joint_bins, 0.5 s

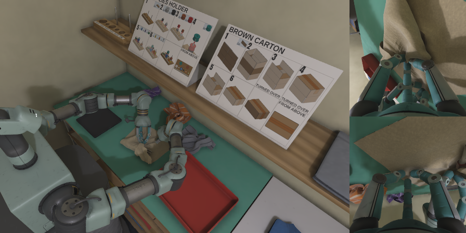R joints 77 17 -87 66 -101 67 75, 622 17 20, 10 52 -85, -65 68 33, 14, tips 0 -15 146, 13 7 146, -13 7 146. L joints 72 19 -75 58 -111 112 70, 528 65 22, -40 -42 -81, 24 81 -54, 1, tips 0 5 148, 7 -6 149, -8 -6 149. Torso joints 295. Base. Camera 47 -579 1043, 53 46 -71, 70 -71 6

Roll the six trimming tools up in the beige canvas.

128 128 128 128 128 128 128 29 128 128 128 128 128 128 128 128 128 127 129 128 130 128 127 130 78 128 128 128 128 128 128 128 128 128 128 128 128 128
